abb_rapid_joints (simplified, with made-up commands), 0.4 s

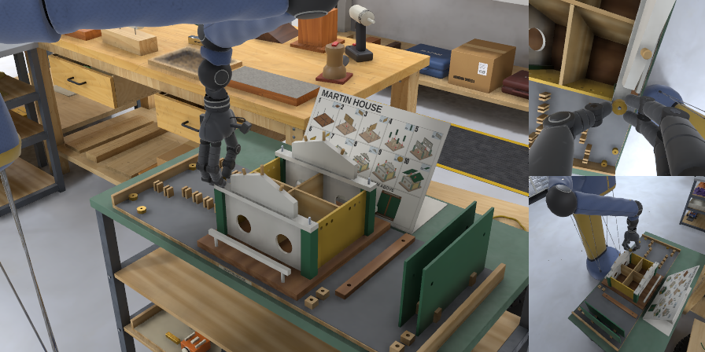R joints 93 39 -118 118 -66 -9 -31, 617 -197 195, -1 -1 -100, -96 -29 1, 19, tips 0 -19 174, 15 22 177, -15 22 178. Torso joints 882. Base. Camera -241 -1312 968, 58 65 -49, 73 -68 -3
MoveAbsJ [93.4,39.2,-118.4,117.6,-66.1,-9.3,-31.1], v10, fine, tool0;
g_MoveTo 18.5;
Set_thumb [0.0,-19.0,174.0];
Set_index [15.2,22.0,177.2];
Set_middle [-15.2,22.0,178.3];
Set_torso [882.0];
Set_base [0.0,0.0,0.0];

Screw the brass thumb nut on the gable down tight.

MoveAbsJ [93.5,38.7,-119.4,117.6,-65.1,-9.7,-48.5], v20, fine, tool0;
g_MoveTo 21.8;
Set_thumb [0.0,-25.0,177.0];
Set_index [15.2,23.6,178.4];
Set_middle [-15.2,14.9,178.3];
Set_torso [886.2];
